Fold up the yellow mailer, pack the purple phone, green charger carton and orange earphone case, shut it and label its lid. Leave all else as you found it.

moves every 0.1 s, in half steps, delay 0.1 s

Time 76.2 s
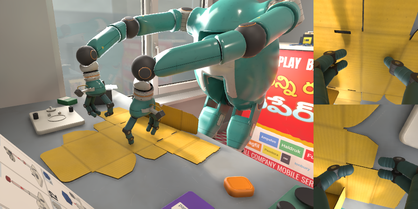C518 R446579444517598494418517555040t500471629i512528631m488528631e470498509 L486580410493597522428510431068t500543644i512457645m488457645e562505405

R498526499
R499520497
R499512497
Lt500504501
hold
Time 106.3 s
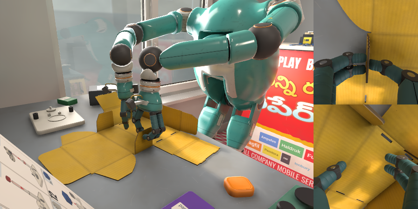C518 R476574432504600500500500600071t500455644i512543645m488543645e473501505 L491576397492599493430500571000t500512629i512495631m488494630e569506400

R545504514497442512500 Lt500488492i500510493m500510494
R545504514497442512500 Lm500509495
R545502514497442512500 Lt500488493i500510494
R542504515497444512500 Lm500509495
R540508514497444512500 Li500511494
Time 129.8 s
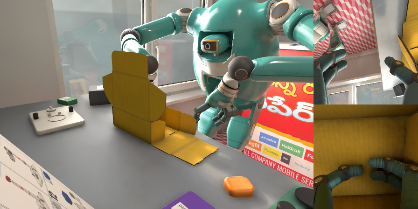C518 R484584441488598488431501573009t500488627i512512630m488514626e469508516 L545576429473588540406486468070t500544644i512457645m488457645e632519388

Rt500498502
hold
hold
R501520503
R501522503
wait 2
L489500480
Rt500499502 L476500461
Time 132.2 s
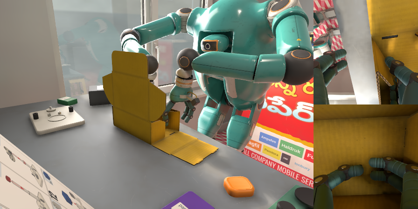C518 R484584441488598488431501573009t500488627i512513630m488514626e469508516 L518578437489598518415500448071t500545645i512457645m488457645e592523394

hold
Lt500499499
Lt500498499
hold
Lt500497500
Ri500501500
Lt500496500
hold
Lt500496500
hold
Ri500499500 L497498498t500495500
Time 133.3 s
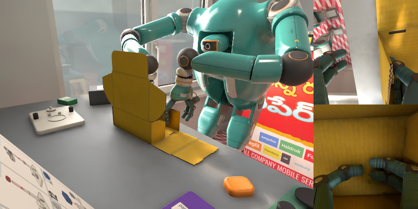C518 R484584441488598488431501573009t500488627i512513630m488514626e469508516 L518578438489598518415500448071t500545644i512457645m488457645e591523394

L485488489
L472478481
L466474475
L467472476
L481454484t500500501
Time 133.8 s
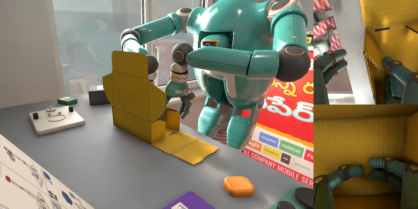C518 R484584441488598488431501573008t500488627i512512630m488514626e469508516 L512572434489598518415500448067t500541644i512457645m488457645e587519394

Ri500501500 L499436495t500501500
L506426497t500502500
L505430496t500502500
L502458497t500502500
hold
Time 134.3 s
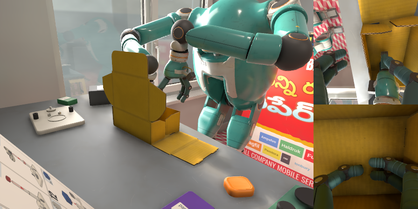C518 R484584441488598488431501573009t500488627i512513630m488514626e469508516 L513555433489598518415500448069t500543644i512457645m488457645e585511391

Ri500499500
hold
hold
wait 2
L498504499
Ri500501500
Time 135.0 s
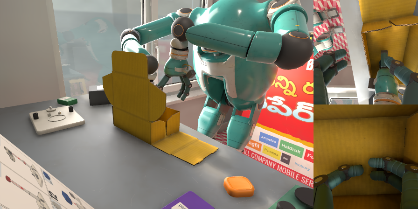C518 R484584441488598488431501573008t500488627i512512630m488514626e469508516 L513555433489598518415500448070t500544644i512457645m488457645e585511391

hold
hold
L513504470496524502500t500495494i500509489m500508489
L526506443494550506500t500490488i500512485m500512485
Ri500499500 L529508434495558509500t500488487i500511488m500511488
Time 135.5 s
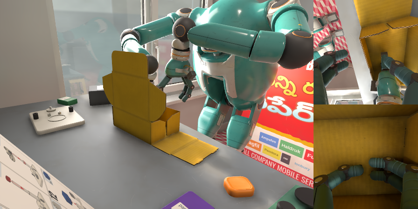C518 R484584441488598488431501573009t500488627i512513630m488514626e469508516 L516556427490598517407497464055t500538639i512466636m488466636e590510389

L529508434495558509500t500491491i500503495m500503495
L528506435495558509500i500503498m500503498
L529508438495558509500t500499503
L527512437495558509500t500507505
L527516437495558509500t500501499i500501500m500501500
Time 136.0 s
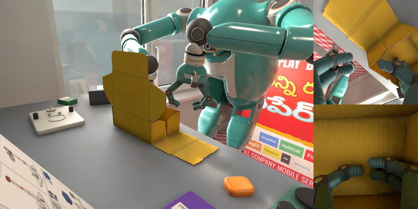C518 R484584441488598488431501573008t500488627i512512630m488514626e469508516 L524558410492598518403488519043t500531633i512471630m488472630e602507385

Ri500501500 L525524441495558509500t500498496
L523532444493558508500t500499497
L520538447493558508500t500494497i500506498m500506498
L520544447495558509500t500499499i500500501m500500501
L521546448495558509500t500499500i500499501m500499501
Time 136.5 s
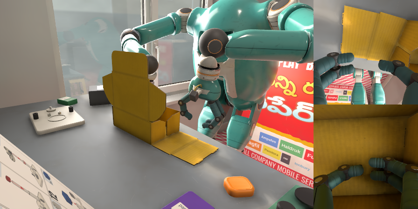C518 R484584441488598488431501573009t500488627i512513630m488514626e469508516 L531566394493598517428483567036t500528629i512475630m488475630e609507383

L519548451495554509500
Ri500499500 L510560471495532504500i500499500
L502570489497512501500
L498556499
L498538499
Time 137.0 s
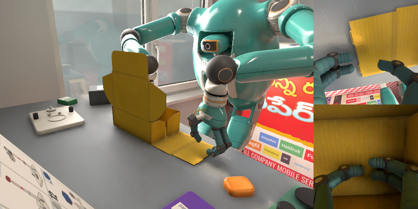C518 R484584441488598488431501573008t500488627i512512630m488514626e469508516 L534582388494598516449483584039t500529630i512472631m488473631e610513385

L498526499
Ri500501500 L498522499
L498512499
hold
Li500498502m500498501
hold
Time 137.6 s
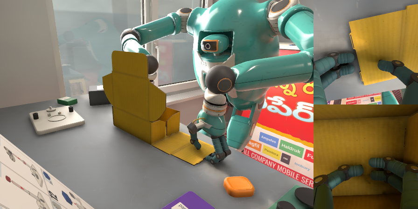C518 R484584441488598488431501573009t500488627i512513630m488514626e469508516 L534585388494599515448484584038t500529630i512473629m488473630e610514386

Ri500499500 L497508501
L493506505i500497502
L487504511502502501500m500497501
L486504513i500497502m500498501
L487504511
L491506508i500500502
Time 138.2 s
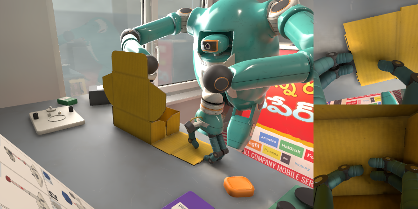C518 R484584441488598488431501573008t500488627i512512630m488514626e469508516 L532585389494599515449484584041t500529629i512470630m488471631e608514386

Ri500501500
Li500503502m500501500
hold
Li500504502
Li500505502
L494506506
Ri500499500 Li500506502
Li500507501
L494504506
L494500506i500508500
